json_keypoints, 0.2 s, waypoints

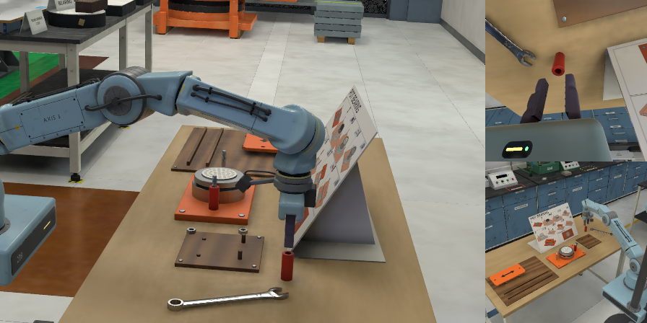R 741 -170 77, 0 0 -100, 0 100 0, 29. Base. Camera 740 -1523 641, -6 95 -30, 100 8 4
{"arm": {"points": [740.8, -169.4, 197.4, 740.9, -194.2, 77.4, 740.9, -145.2, 77.3]}, "base": [0.0, 0.0, 0.000]}

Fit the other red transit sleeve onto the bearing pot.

{"arm": {"points": [740.7, -171.5, 182.4, 740.7, -198.7, 62.4, 740.7, -144.7, 62.3]}}
